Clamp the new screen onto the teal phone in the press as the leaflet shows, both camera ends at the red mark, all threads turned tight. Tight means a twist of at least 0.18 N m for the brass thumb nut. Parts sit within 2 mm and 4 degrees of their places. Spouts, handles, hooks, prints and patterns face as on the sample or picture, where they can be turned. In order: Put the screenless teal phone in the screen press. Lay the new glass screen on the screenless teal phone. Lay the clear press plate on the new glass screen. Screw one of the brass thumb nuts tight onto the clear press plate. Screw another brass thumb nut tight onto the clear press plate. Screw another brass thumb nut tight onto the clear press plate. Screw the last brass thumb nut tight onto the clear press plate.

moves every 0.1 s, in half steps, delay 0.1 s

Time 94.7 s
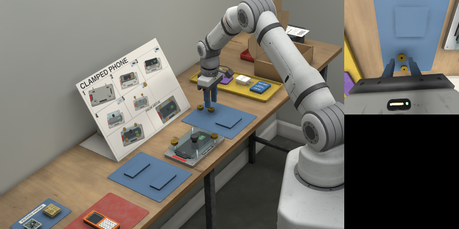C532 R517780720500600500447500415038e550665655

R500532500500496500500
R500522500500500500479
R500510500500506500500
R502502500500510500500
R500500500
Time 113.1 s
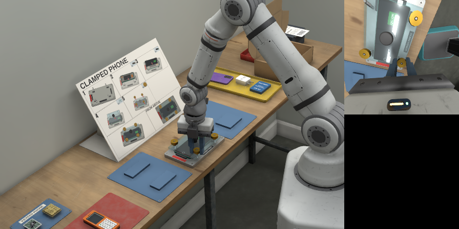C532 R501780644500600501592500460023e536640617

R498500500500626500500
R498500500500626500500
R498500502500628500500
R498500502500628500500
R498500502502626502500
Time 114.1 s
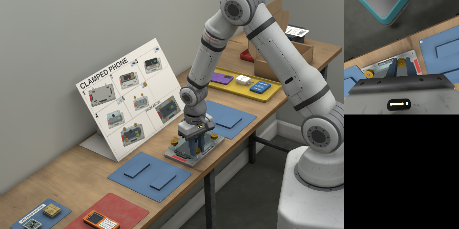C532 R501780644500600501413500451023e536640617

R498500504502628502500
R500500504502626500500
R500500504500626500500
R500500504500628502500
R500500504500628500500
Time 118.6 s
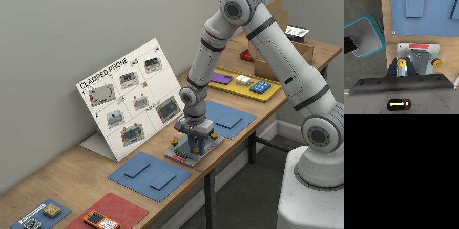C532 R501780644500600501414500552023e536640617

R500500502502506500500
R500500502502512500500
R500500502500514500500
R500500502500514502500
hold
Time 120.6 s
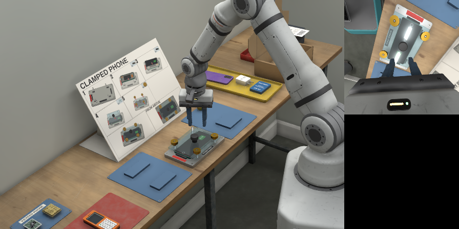C532 R503769670499600500401499516038e544640626

R506500609502414502500
R506500611500414500500
R508500611500416500500
R508502609502418500500
R508506609502424502500
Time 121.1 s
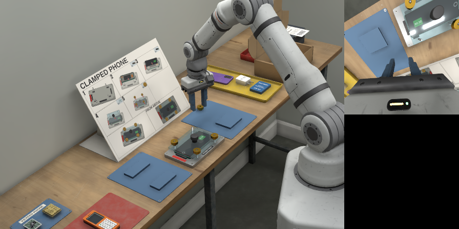C532 R505769701500600499421499439038e545651640

R506512605502432500500
R506526587500446500500
R504536565502460500500
R502538538502476500500
R502530522502488500500
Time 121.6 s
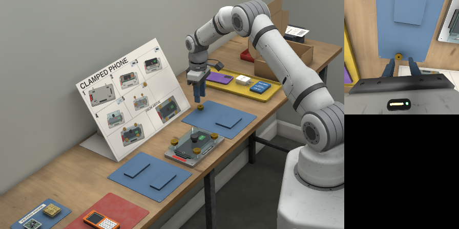C532 R507773722500600499457499410038e546667654

R499516508
hold
hold
hold
hold
R500508500500498500500
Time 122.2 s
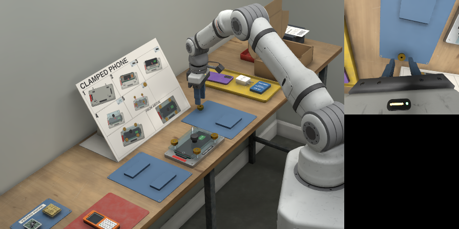C532 R507777725500600500461500408038e545671656

R500518500500494500500
R500532500500492500500
R500538498500492500500
R500532498
R500520500500500500479
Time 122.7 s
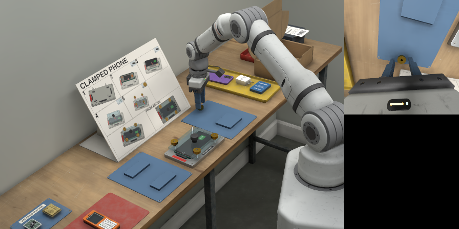C532 R507783725500600500466500406038e544674657

R500510500500506500500
R500504500500510500500
R500500500500508500500
hold
hold
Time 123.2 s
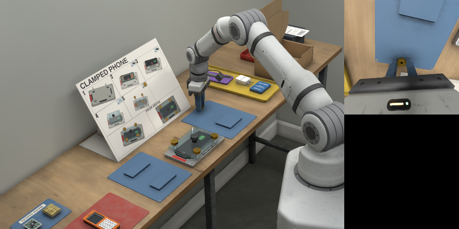C532 R507786725500600500462500408024e544676658

R500488498
R498474496500494500490
R499454492500474500500
R497440488500450500500
R496434478500428500500
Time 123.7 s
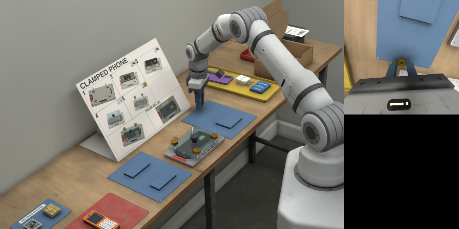C532 R507781724500600500468500405024e544672656

R493440465500416500500
R492456453500408500500
R489472445500406500500
R489486441500406500500
R489494441500406500500
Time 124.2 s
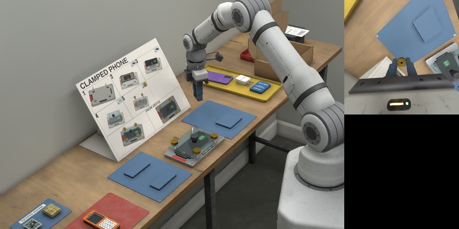C532 R505769714501600500540500408024e545660648

R489498443498406500500
R489498443500406500500
R489500441500406502500
R490498437500406502500
R488500435500408500500
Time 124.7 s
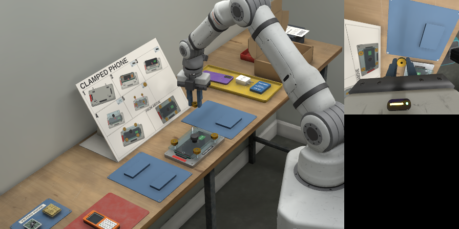C532 R502768699500600501595500468024e544652640

R486504430500410500500
R488512433500420500500
R490518439500436500500
R492522457500462500500
R496522476498484500500
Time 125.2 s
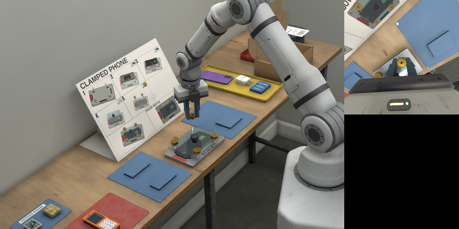C532 R498770683500600501592499539024e541647632

R499516492
R500506498
hold
hold
hold
hold
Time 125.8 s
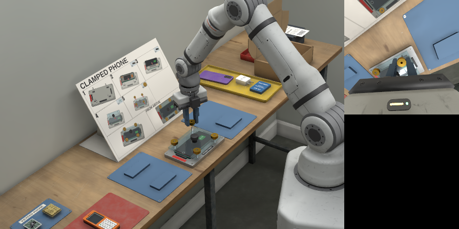C532 R498773680500600501589500545024e540648632

hold
R500500500502498500500
R502504500
R502508498
R502508500
R500508500
R500508500
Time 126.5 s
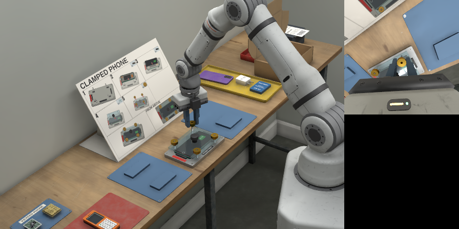C532 R498775679500600501589499546024e540648632

R500510500
R500510500
R500510500
R500510500
R500508500
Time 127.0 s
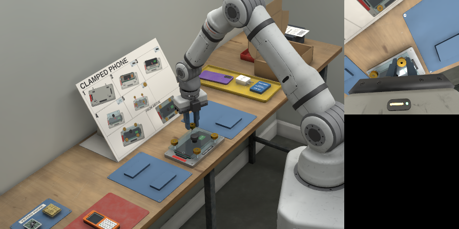C532 R498777679500600501589499546024e539649633

R500506500
R500504500
hold
hold
R500502500500528502500
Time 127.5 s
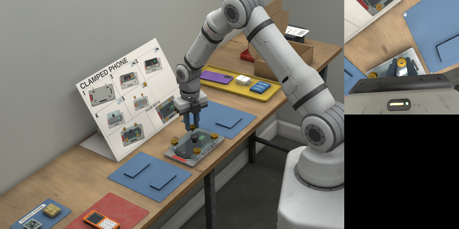C532 R498778679500600501589499546024e538650634

R500502500500558502500
R500502500500590500500
R500502500500612500500
R500502500500624500500
R500502500500626500500
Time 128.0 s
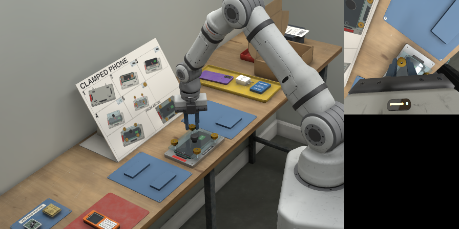C532 R498779679500600501600500491024e538650634

R500502500500626502500
R500502500500626502500
R500502500500626500500
R500502500500626500500
R500502500500626500500
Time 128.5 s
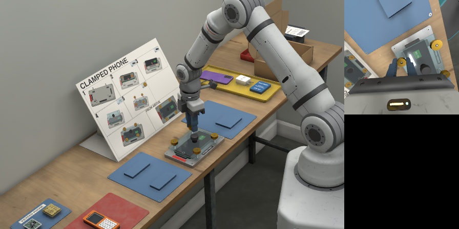C532 R498779679500600501537501407024e538650634

R500502502500626502500
R500502502500626502500
R500502502500626500500
R500502502500626500500
R500502502500626500500
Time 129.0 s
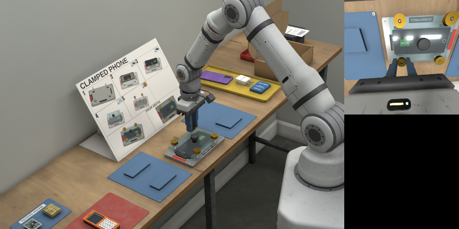C532 R498779679500600501443501418024e538650634

R500502502500626502500
R500502502500626502500
R500502502500626500500
R500502502500624500500
R500502502500624500500
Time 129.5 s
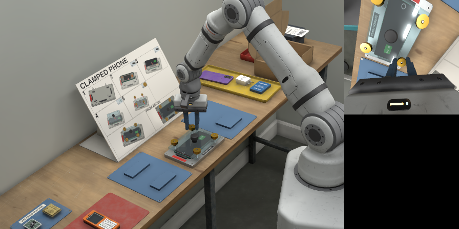C532 R498779679500600501403500525024e538650634

R500502502500626500500
R500502502500626500500
R500502502500626500500
R500502502500626500500
R500502502500622500500
